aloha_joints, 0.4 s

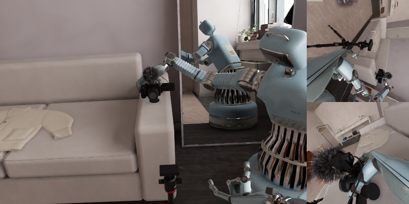R joints -5 60 92 60 101 -87 18, 381 -708 708, 53 73 -42, 73 -65 -20, 108, tips 15 25 127, 24 148 128, 6 151 127, -12 154 122, -27 146 107. L joints 83 31 3 55 100 -102 60, 699 23 667, -65 -67 36, -33 68 66, 76, tips 17 -24 126, 26 -170 121, 6 -63 69, -9 -58 62, -21 -58 57. Torso joints 7. Camera 1366 388 1296, -61 -67 -43, -71 70 -6
[1.442, 0.544, 0.046, 0.954, 1.753, -1.772, 1.054, 0.70, 0.017, -0.024, 0.126, 0.026, -0.170, 0.121, 0.006, -0.063, 0.069, -0.009, -0.058, 0.062, -0.021, -0.058, 0.057, -0.083, 1.049, 1.602, 1.050, 1.760, -1.513, 0.321, 1.00, 0.015, 0.025, 0.127, 0.024, 0.148, 0.128, 0.006, 0.151, 0.127, -0.012, 0.154, 0.122, -0.027, 0.146, 0.107, 0.007]

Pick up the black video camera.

[1.441, 0.544, 0.047, 0.955, 1.753, -1.772, 1.054, 0.70, 0.016, -0.023, 0.126, 0.026, -0.170, 0.121, 0.006, -0.062, 0.070, -0.009, -0.058, 0.063, -0.020, -0.058, 0.057, -0.016, 0.986, 1.500, 1.377, 1.711, -1.393, 0.578, 0.86, 0.017, 0.045, 0.130, 0.024, 0.130, 0.131, 0.007, 0.139, 0.128, -0.011, 0.149, 0.124, -0.028, 0.146, 0.106, 0.007]
